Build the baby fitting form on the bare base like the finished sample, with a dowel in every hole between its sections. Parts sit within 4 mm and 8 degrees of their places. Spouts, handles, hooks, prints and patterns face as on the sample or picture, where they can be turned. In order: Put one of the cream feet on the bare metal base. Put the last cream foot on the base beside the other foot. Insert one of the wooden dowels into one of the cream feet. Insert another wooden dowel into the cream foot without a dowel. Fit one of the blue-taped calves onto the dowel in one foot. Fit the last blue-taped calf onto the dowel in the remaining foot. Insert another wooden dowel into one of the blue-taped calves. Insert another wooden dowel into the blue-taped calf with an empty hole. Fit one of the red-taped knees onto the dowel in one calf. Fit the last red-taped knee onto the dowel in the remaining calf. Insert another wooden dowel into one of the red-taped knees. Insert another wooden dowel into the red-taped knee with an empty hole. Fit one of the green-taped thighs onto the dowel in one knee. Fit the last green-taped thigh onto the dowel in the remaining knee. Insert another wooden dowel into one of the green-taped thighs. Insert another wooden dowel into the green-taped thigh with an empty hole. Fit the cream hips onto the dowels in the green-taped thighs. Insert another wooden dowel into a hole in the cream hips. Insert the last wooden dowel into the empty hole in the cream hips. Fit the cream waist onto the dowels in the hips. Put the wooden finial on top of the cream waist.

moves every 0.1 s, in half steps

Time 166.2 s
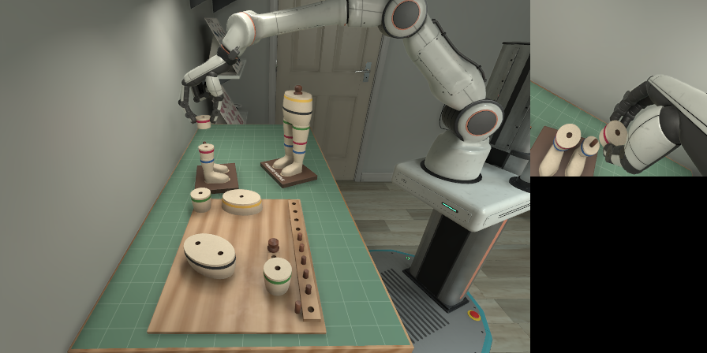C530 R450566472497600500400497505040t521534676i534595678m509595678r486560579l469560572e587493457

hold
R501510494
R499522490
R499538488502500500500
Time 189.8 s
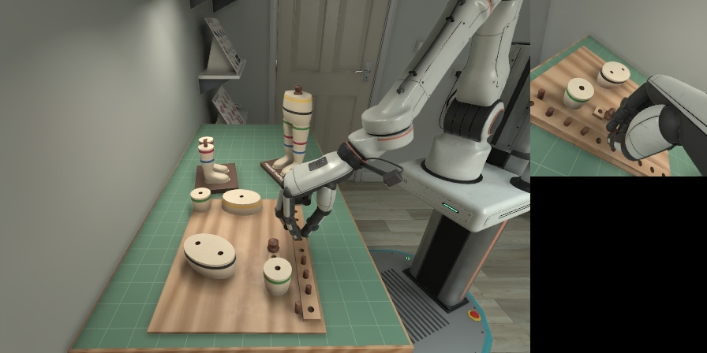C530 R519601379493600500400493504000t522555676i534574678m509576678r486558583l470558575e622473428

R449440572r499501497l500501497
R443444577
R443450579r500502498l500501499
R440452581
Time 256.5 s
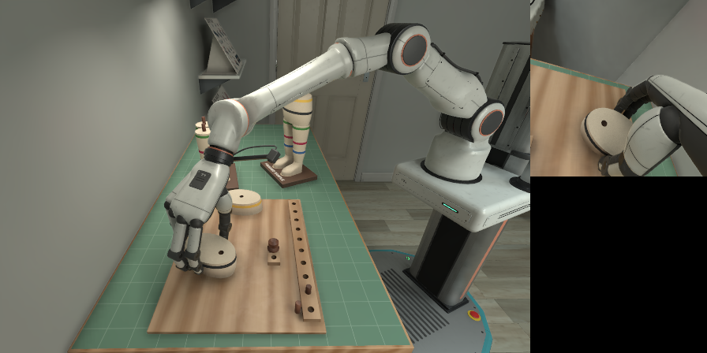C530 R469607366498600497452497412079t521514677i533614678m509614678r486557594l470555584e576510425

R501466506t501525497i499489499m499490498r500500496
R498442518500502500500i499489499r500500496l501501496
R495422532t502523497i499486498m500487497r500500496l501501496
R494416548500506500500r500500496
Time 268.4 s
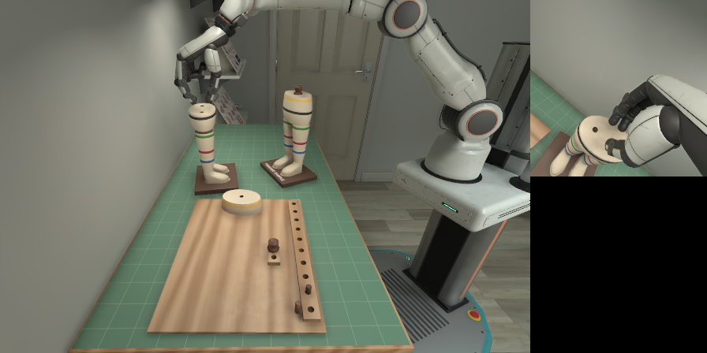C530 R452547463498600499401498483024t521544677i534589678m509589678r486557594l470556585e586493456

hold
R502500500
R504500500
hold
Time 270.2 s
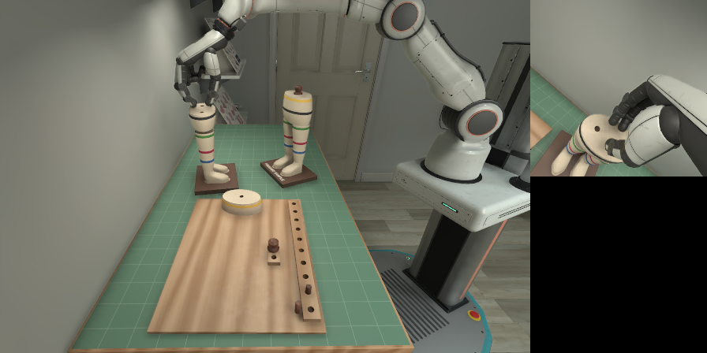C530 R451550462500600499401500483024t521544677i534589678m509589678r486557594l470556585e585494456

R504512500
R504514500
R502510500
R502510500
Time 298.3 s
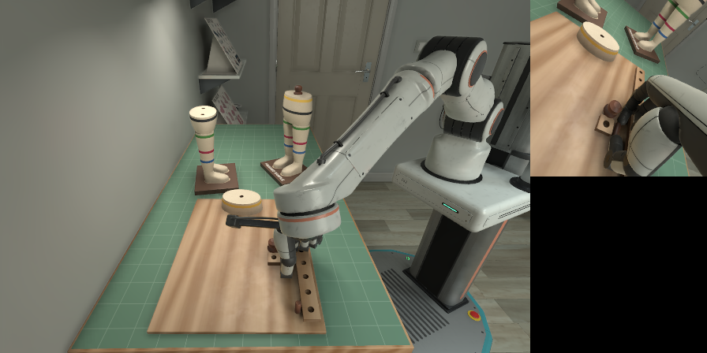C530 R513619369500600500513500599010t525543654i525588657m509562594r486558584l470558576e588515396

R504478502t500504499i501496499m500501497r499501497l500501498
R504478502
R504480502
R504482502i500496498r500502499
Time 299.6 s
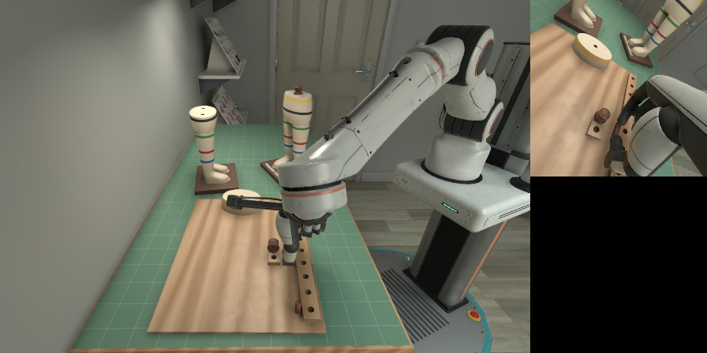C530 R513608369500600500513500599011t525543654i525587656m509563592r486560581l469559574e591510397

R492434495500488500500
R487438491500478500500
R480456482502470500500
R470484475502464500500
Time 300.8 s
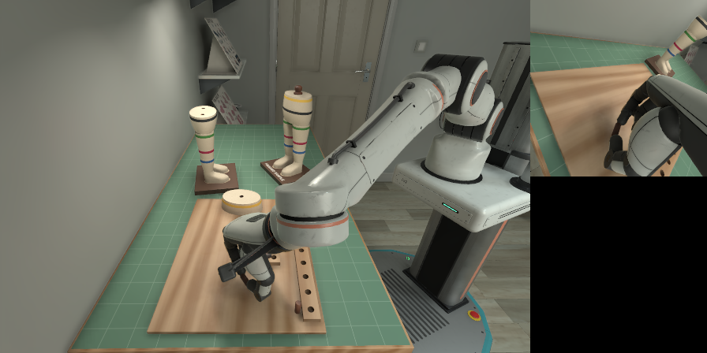C530 R490613349501600501443500582011t525543654i525587656m509563592r486560581l469559574e588523390

R468522473496472502500
R478510482498482502500
R489504491498492504500
hold
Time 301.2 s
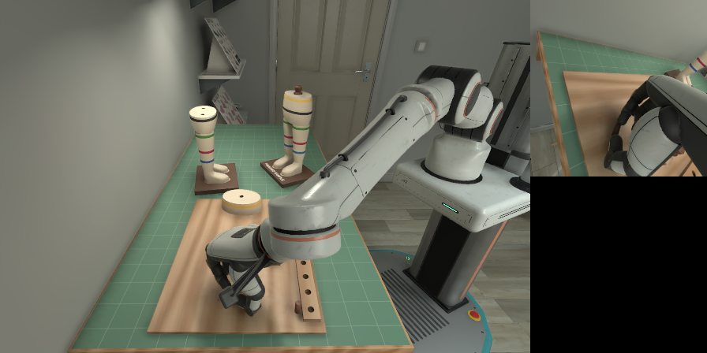C530 R484617344501600501431500572011t525543654i525587656m509563592r486560581l469559574e587527390

R502498502498500502500
hold
hold
R502504504
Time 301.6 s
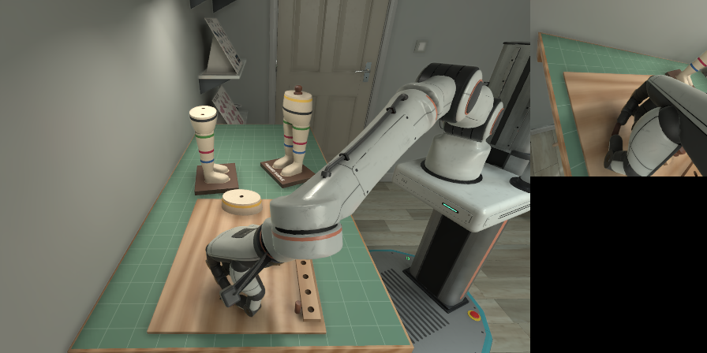C530 R484617344500600500431500572011t525543654i525587656m509563592r486560581l469559574e587526390

R500508504
R500510502
R502510502
R502508502
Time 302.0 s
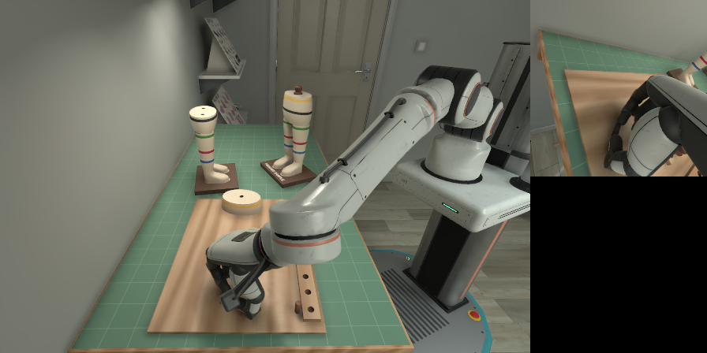C530 R484619344500600500431500573011t525543654i525587656m509563592r486560581l469559574e586527390

R502508502
R502498502
hold
hold
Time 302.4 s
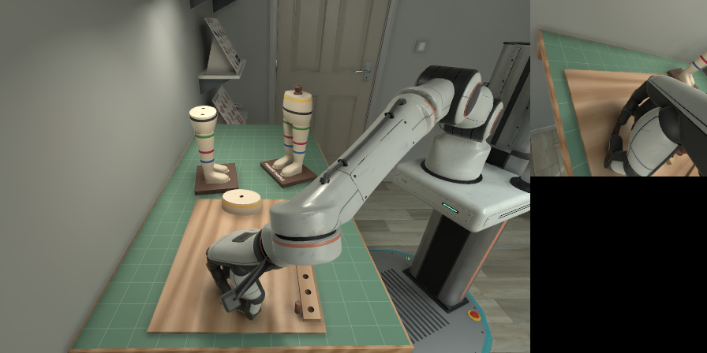C530 R484619344500600500431500573011t525543654i525587656m509563592r486560581l469559574e586527390

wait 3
Rt500502499i500498499
Rt500501500i500499500
Rt500499500i500501500
Rt500498500i500502500
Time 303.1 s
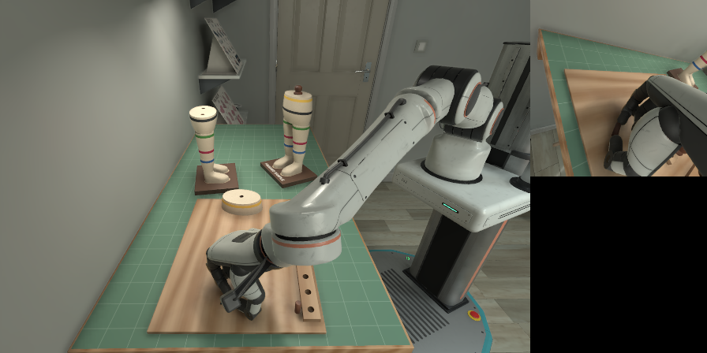C530 R484619344500600500431500572012t524542655i525588656m509563592r486560581l469559574e586527390

Rt500497500i500503500
R502496504t500497500i500503500
R502482504t500494500i499508500m500499505r500499502l500498503
R500468502t500496500i499508500m500499508l501497504
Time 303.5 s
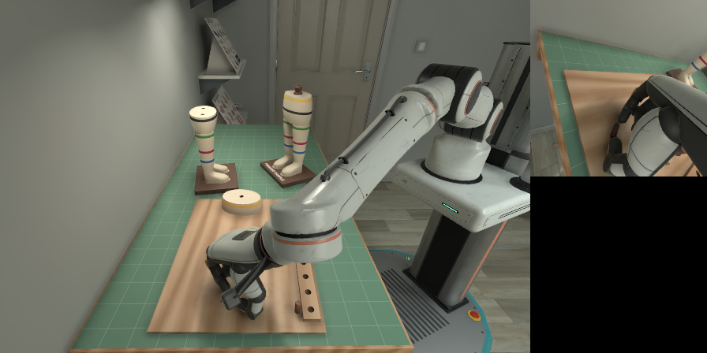C530 R484617344500600500431500572020t524537654i524594656m509562594r486560583l469558576e587527390

R500462502i499505500m500499510r500498509l500499503
R502468502m500500508l500500502
R502480502i500499500m500500505l500500502
Rm500501503r500500503l500500502
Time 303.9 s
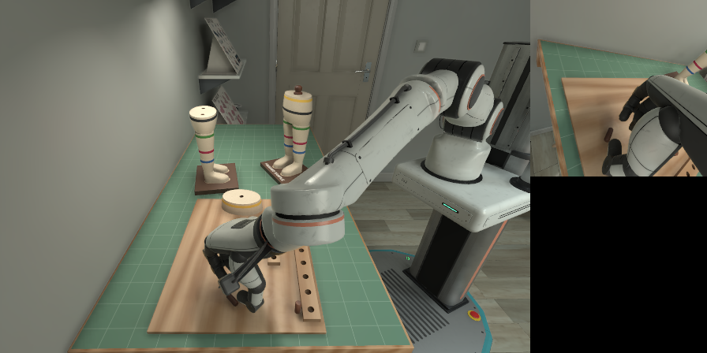C530 R484612344500600500431500572022t524536654i524597656m509561604r486558591l469557579e587524390

Rr500500503l501500502
Rl501500502
R502496504t500503500i500498500r500499502l501499505
R500494504498494502500t500505500i500495500
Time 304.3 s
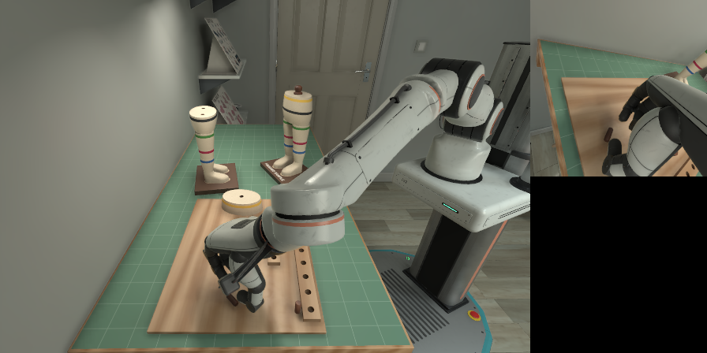C530 R484612344500600500431500572020t524537654i524596656m509562605r486557594l470556583e587524390

R500492504496486504500t500505500
R502490504493476505500i501495500
R501488506493468505500t500502500i501496500
R501486506491466505500t500502500
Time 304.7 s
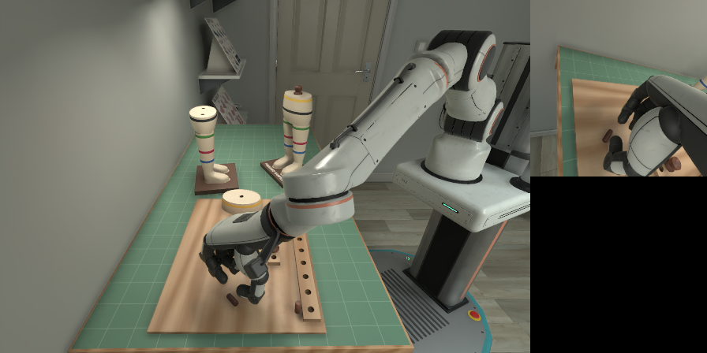C530 R484610345497600495418500557013t525542655i525590656m509562605r486557594l470556585e591512395

R499484506489468507500t500502500i500498500
R499480506487466507500t500498500
R499478508488466505500t500501499i500497499m500500499r500500498l500500498
R497478510490466503500t500501500i500499500m500500501r499500500l501500500
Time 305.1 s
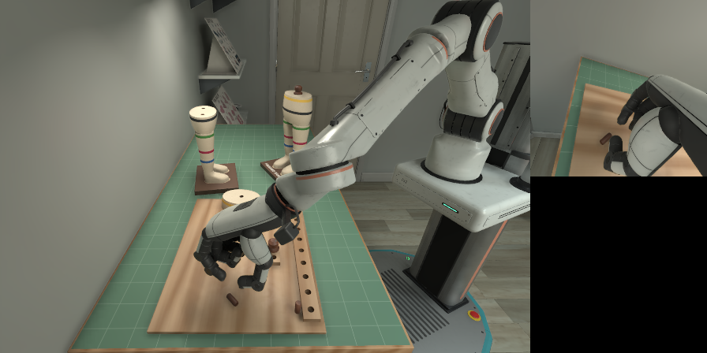C530 R484607345495599486406500534011t525542654i525588656m509562604r486557593l470556584e594501403

R497478508490464503500t500502500i500499500m499500500
R495478508488466503500t500504499i500497499m500500497r500501497l500500498
R495478510488468503500t500501500i500501500m500500501r501500500l500499500
R493482509488468501500r500500501l500500501
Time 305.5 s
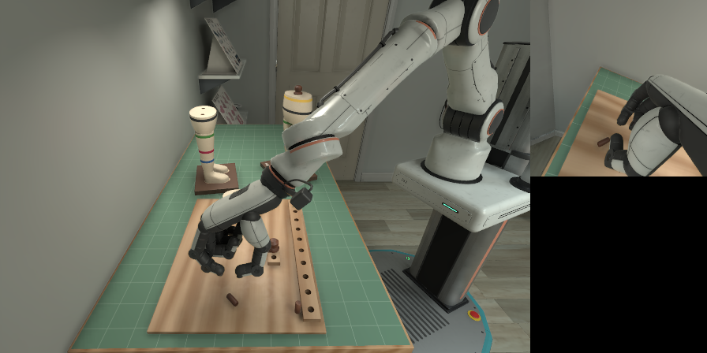C530 R483603346498597478400500509008t525545654i525587656m509562604r486557592l470555584e596494411

R493488509488470499500r500500502
R493492509490472499500
R493496509490478501500
R493500507492480499500
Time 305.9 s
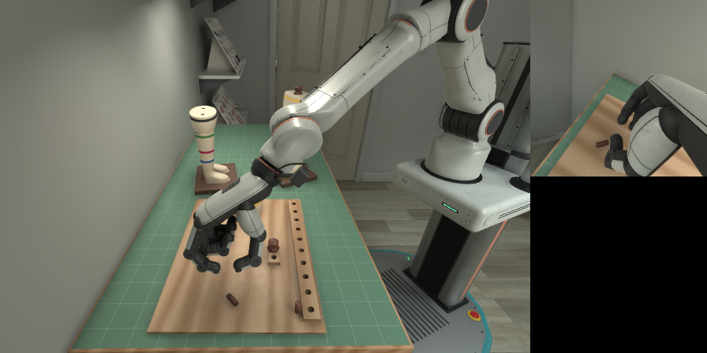C530 R481602347503596471401500489010t525544654i525589656m509562606r486557594l470556585e594493416

R493504507492480499500
R493506505492478499500
R495508508492478497500
R495508506490476497500
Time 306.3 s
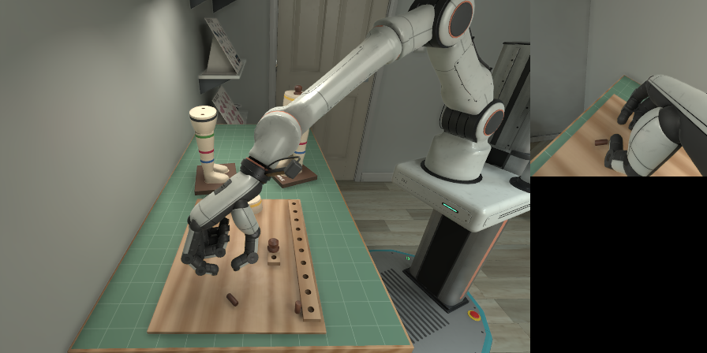C530 R480604348510594468404501473010t525544654i525589656m509562606r486557594l470556585e589496418

R493512505490472497500
R493514505488468495500
R494514503486466495500
R492512503488466495500
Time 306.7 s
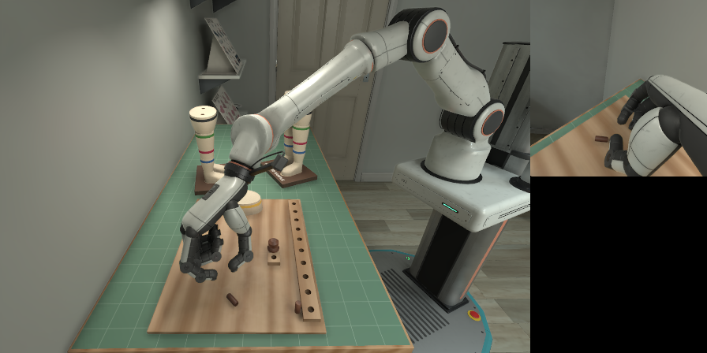C530 R479607348520591465413500450010t525544654i525589656m509562606r486557594l470556585e582503421

R494510501489466493500
R496508502489470493500
R498508504493478493500
R500504502496486496500
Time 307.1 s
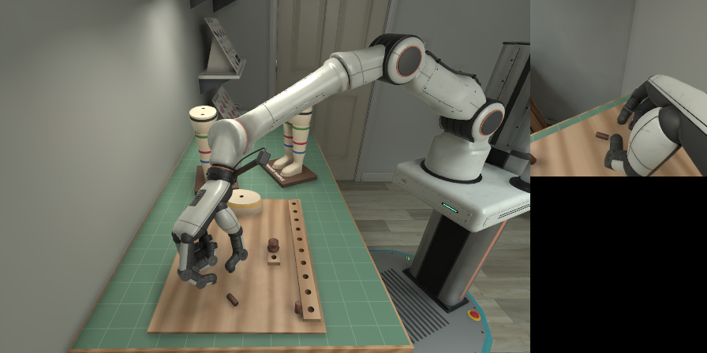C530 R478608348531588465425500434010t525544654i525589656m509562606r486557594l470556585e573515423

hold
hold
hold
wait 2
R504500500
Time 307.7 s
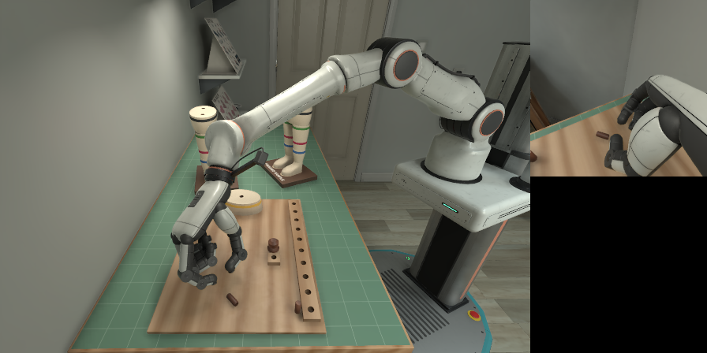C530 R478608348532588465426500433010t525544654i525589656m509562606r486557594l470556585e572517423

hold
R502498500
hold
hold
R509502493
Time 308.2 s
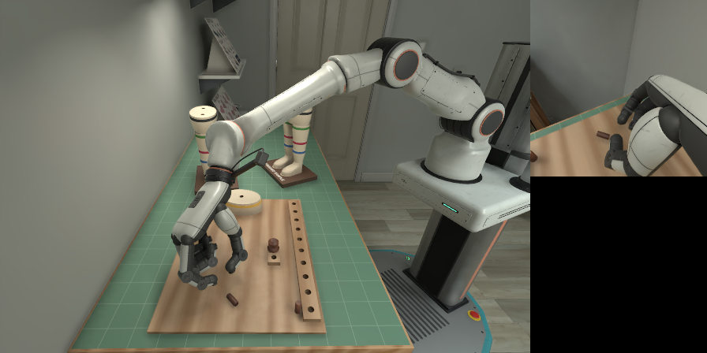C530 R479609348532588465426500433010t525544654i525589656m509562606r486557594l470556585e572517423

R513510485
R518524478498498500500
R518536478
R513538485
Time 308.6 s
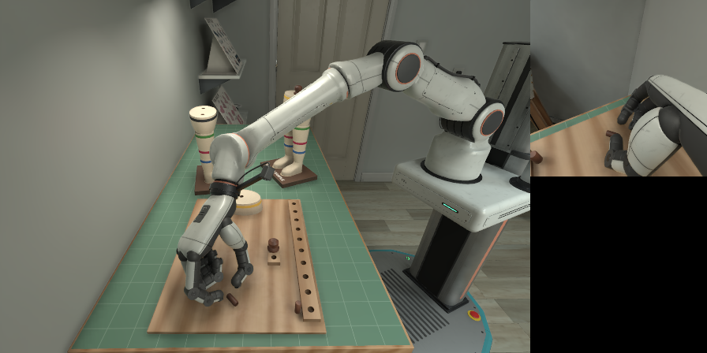C530 R482615343533587465427500432010t525544654i525589656m509562606r486557594l470556585e572518421

R506526497
R502512502
hold
hold
R502500502
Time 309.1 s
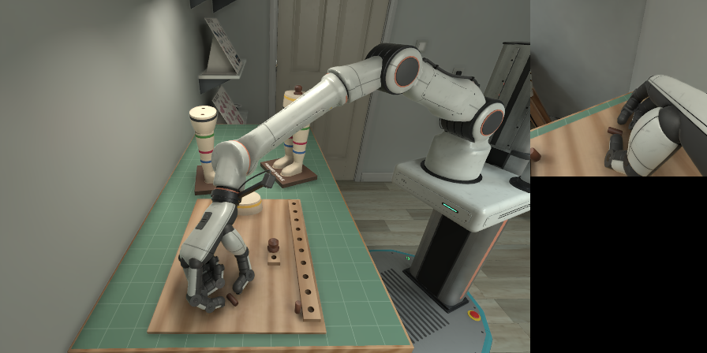C530 R482618343533587464427500432010t525544654i525589656m509562606r486557594l470556585e572520420

R502504500
R502508500
R502508500
R502510502
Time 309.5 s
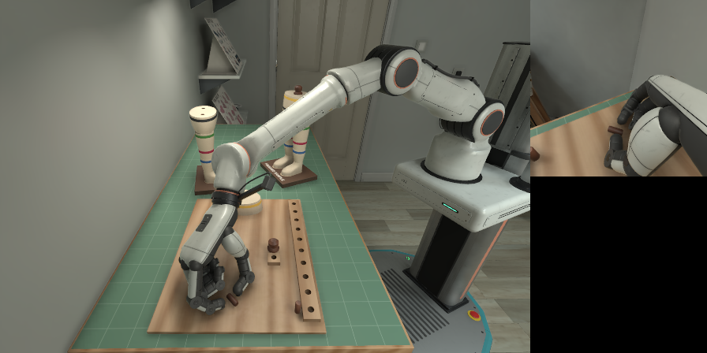C530 R482619343533587464427500432010t525544654i525589656m509562606r486557594l470556585e571521420

R502498502
Ri499500501
Rt499500501
hold
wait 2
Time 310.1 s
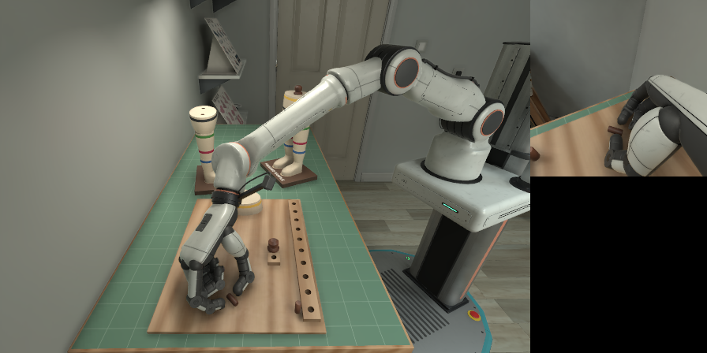C530 R482619343533587464427500432009t525545655i525589657m509562606r486557594l470556585e572520420

hold
R502502502
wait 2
Rt500505500i501495500
hold
Ri501495500
R502502500t499503500i500495500
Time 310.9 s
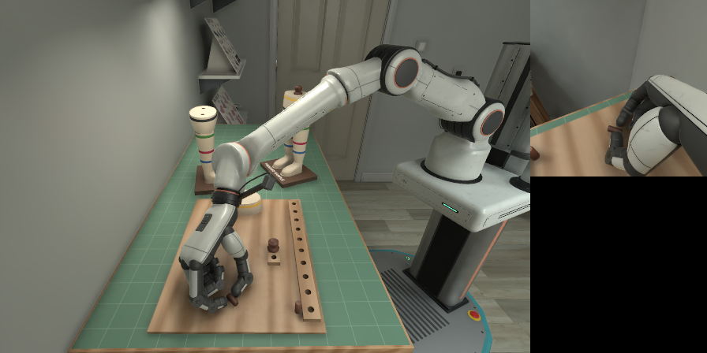C530 R482619343533588464427500432003t525549655i526584657m509562606r486557594l470556585e572520420

Ri500495500
Rt499503500i500495500
Rt499503500i500495500
Rt499504500i500495500
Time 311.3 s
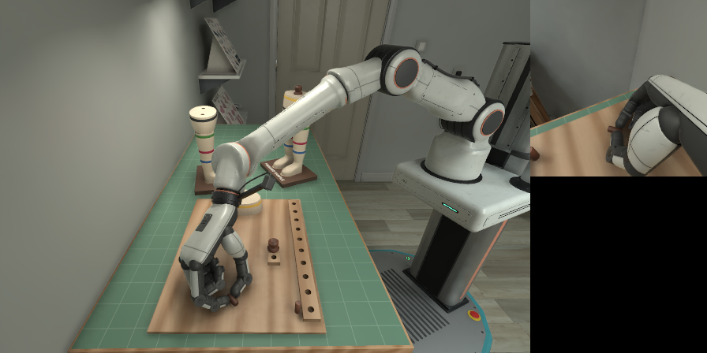C530 R482619343533587464427500432000t525551655i526579657m509562606r486557594l470556585e571521420

Rt499500499i500499499
Rt500502499i501498498m500500497r500500497l501500497
Rt500502498m500499495r500500496l501500496
Rt500503499i501496498r500500496
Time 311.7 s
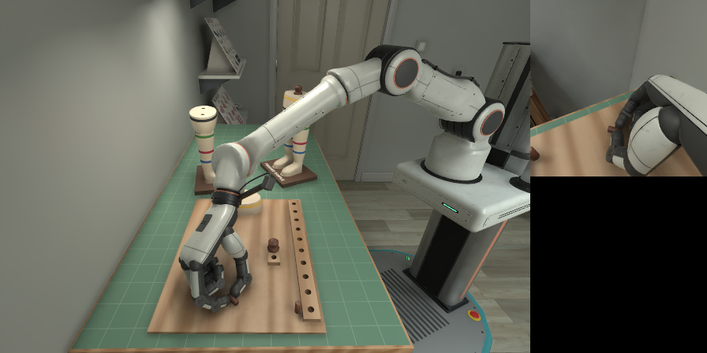C530 R482619343533588464427500432000t525552654i527578656m509561602r486557591l470556582e571521420

Rm500500495r500500496l501501496
Ri500497499m500500495r500500496
Rr500500496l501501497
R502496502m500500496r500501496l500501497
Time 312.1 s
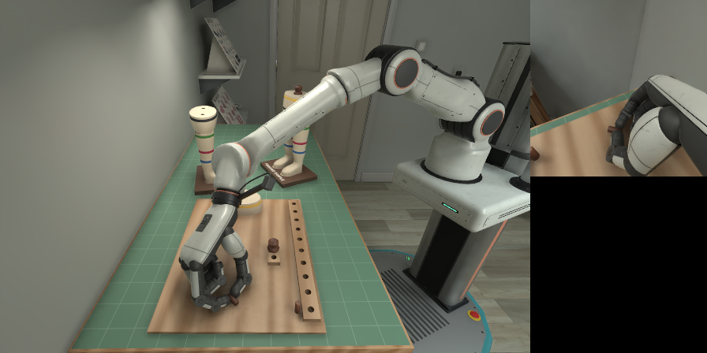C530 R482619343533588464427500432000t525552654i526578656m509561597r486557586l470557578e571521420

R502490502m500500496r500501496l500501497
R502482500m500501497l500501497
R500478500t500502500i500498499r499502499l500500499
R502478502m500501501r499502501l500500501
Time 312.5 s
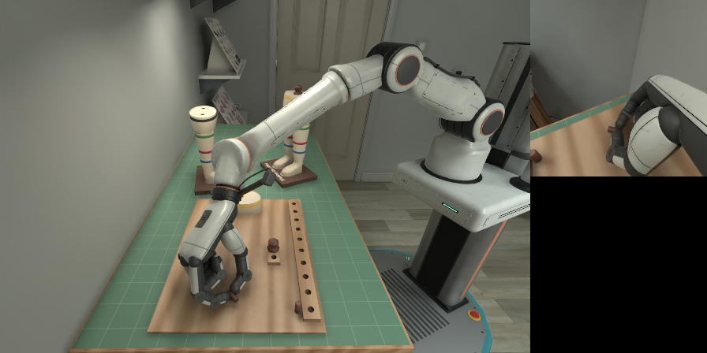C530 R482616343533588464427500432000t525552654i526578656m509562593r486559583l470558575e572519420

R502478502m500500502r499501502
R500482502m500500503l501500502
hold
R502498500
hold
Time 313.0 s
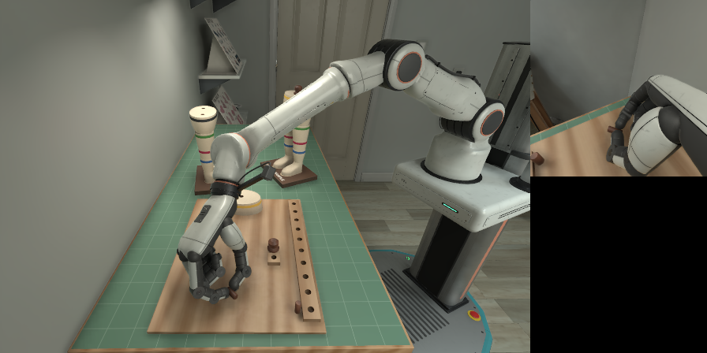C530 R482614343533587464427500432000t525552654i526578656m509562596r486559585l470558577e573518420

hold
R502496502506500505500
R504494500511500511500
R506492497516500518500
